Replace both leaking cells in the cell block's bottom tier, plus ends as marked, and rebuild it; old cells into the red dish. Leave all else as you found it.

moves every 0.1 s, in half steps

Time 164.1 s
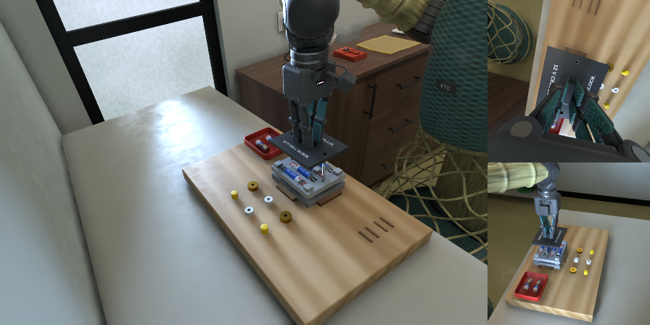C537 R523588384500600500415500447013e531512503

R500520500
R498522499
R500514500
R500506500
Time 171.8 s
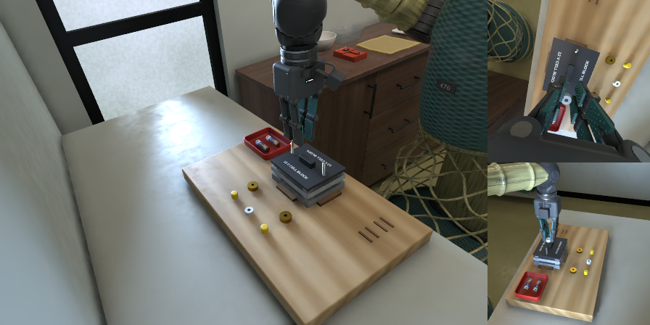C537 R520588387500600500415500448017e530513506

R493524527
R493526523
R497518507
R501514498
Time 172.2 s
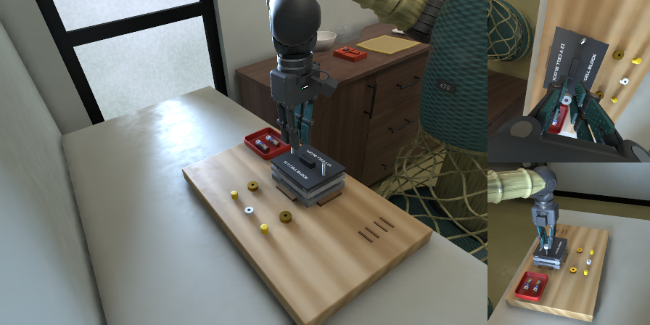C537 R518593391500600500415500448017e529514510

R501510498
R500506500
R500504500
hold
hold
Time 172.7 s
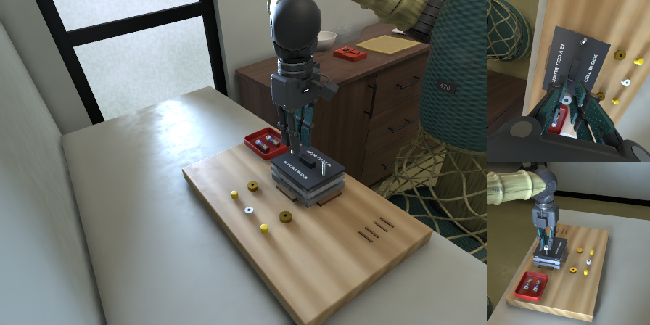C537 R519594391500600500415500448017e528515509

R500516500e493514501
R500534500
R498538499
R501526498500502500511
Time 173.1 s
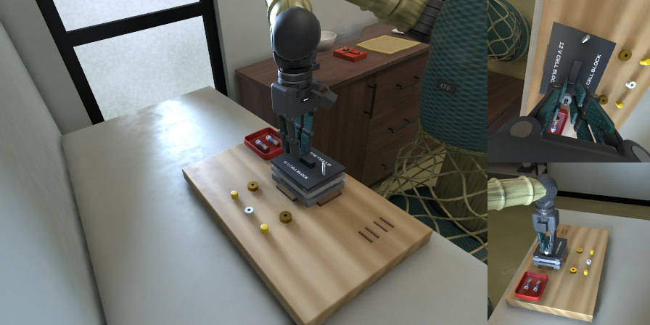C537 R518599391500600500415500448017e527517509

R501512498
R500504500
hold
hold
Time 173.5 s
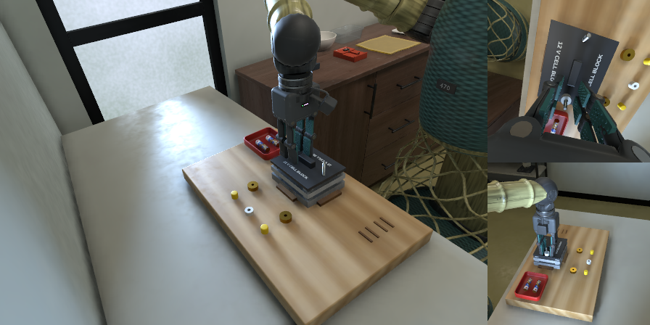C537 R518601391500600500414500448028e527518508

hold
R500488500
R500474500
R502462501
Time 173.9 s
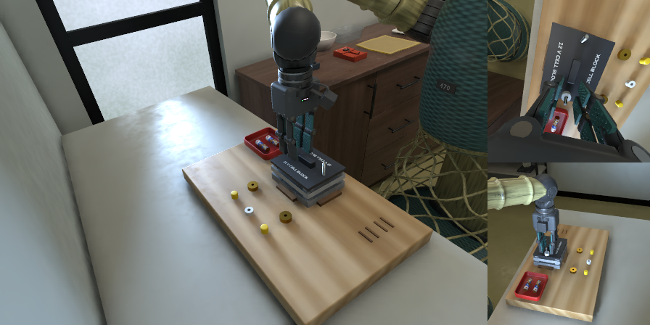C537 R518597391500600500414500448028e527517509

R499458497500500500507e505490504
R486456481
R471460464
R456476445
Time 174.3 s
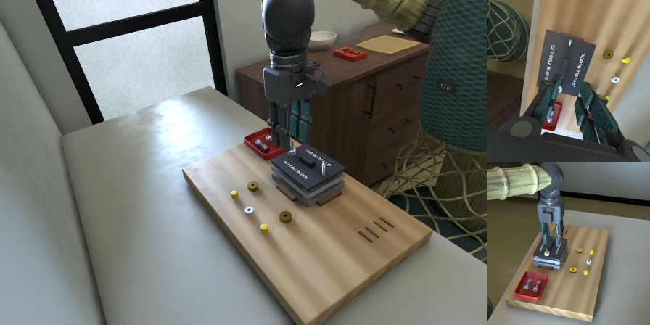C537 R514588386500600500414500448035e529515506

R446492432e500522431
R439502427e500532422
R439506427e503534419
R441510428e507534419
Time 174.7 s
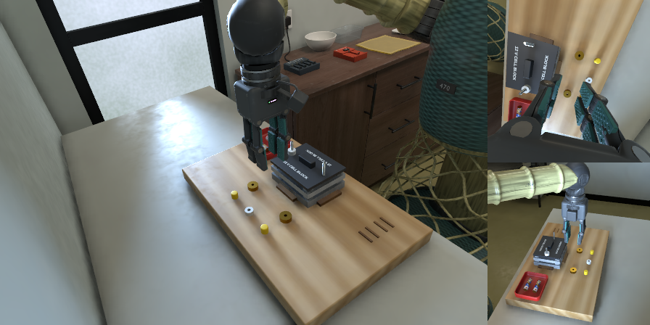C537 R501589371501600500414501448035e529520489

R444522432e507540421
R457548448e501546440
R472568467
R486566486
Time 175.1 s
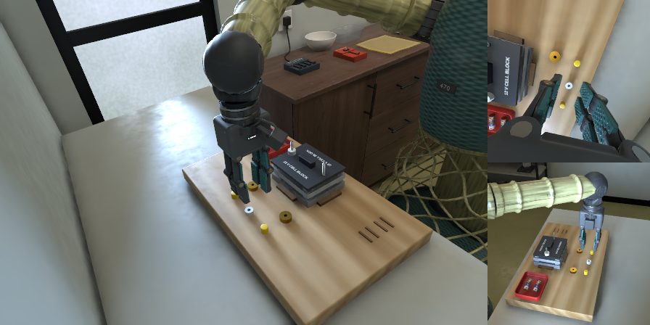C537 R493599361501600501414501448035e529530475

R496548494
R501526498
hold
hold
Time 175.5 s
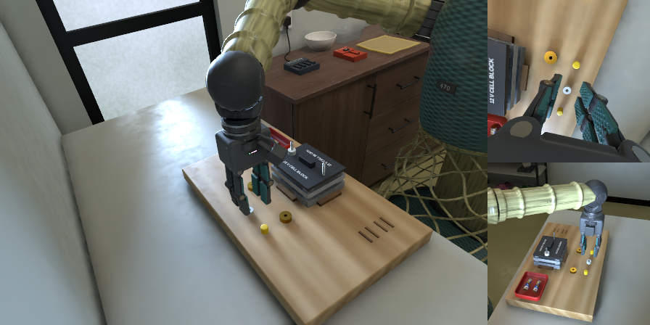C537 R493604361500600500414500448035e529532475

hold
R500524500500500500493
R500548500e491526501
R500552500
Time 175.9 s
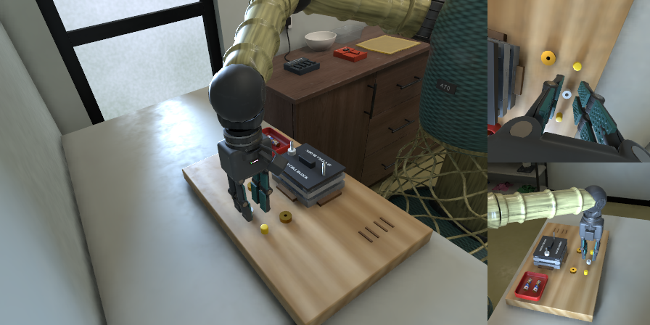C537 R492611361500600500415500448028e528535474

R500536500
R501516498
R501504498
hold
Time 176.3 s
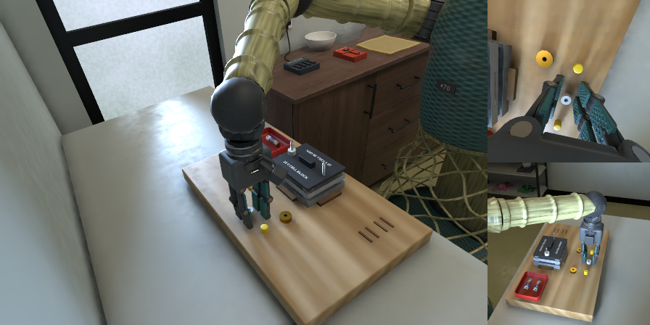C537 R492614361500600500414500448028e527537474

R500500500500500500484
hold
hold
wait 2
R502498501500500500494
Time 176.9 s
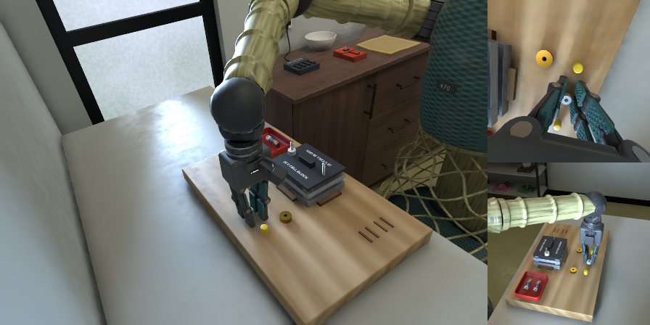C537 R492614361500600500414500448017e527537474

hold
hold
hold
R500468500
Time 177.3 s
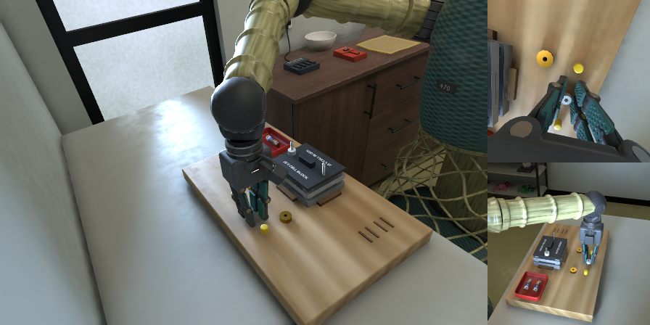C537 R493614361500600500414500448017e527537474

R500432500e508472506
R506402500e512460507
R516400504e516454509
R543412507e517446518
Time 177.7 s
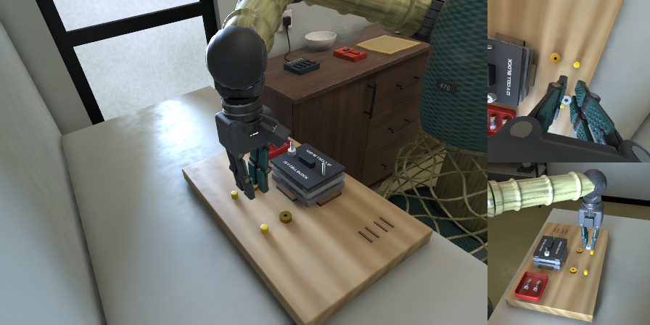C537 R495594361500600500414500448017e530529476

R573438511e513450527
R596466514e510454532
R607488514e509462532
R609500514e508466527
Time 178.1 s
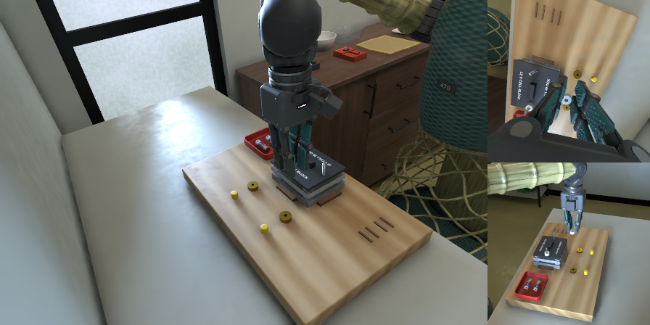C537 R516587364499600500414499448017e532518482

R604502515e509470521
R586502512e509478515
R563502509e507486509
R533502505
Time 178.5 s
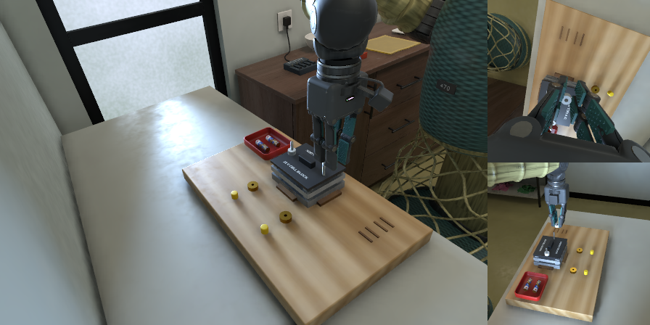C537 R532587366500600500414500448017e534513485

hold
hold
hold
R498512514500498500500
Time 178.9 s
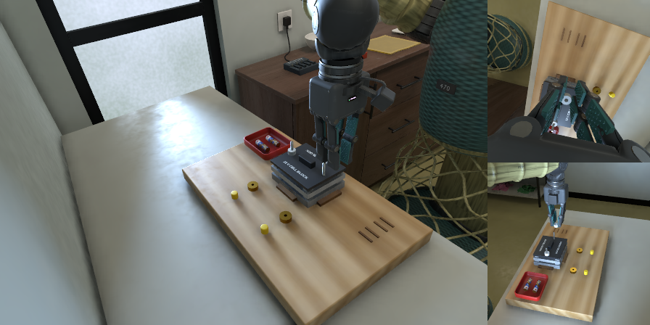C537 R532588366500600500415500448017e534513485

R495522528
R495524522
R499518508
R503516499
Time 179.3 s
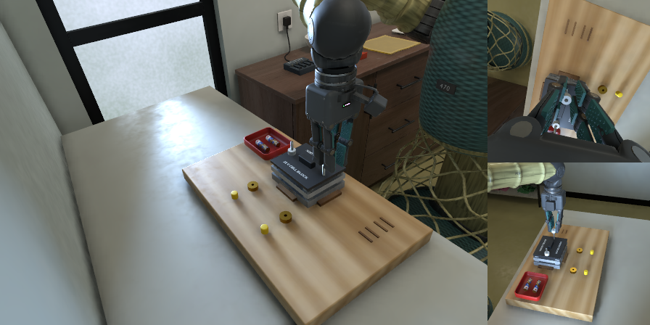C537 R532593370500600500415500447017e533514489

R501510498
R500506500
hold
hold
R500498500
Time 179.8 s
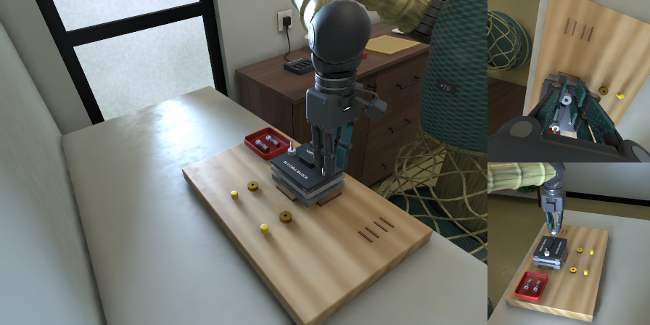C537 R532594370500600500415500448017e533514488

hold
hold
R500518500e493512501
R500536500e489520500
R500538500
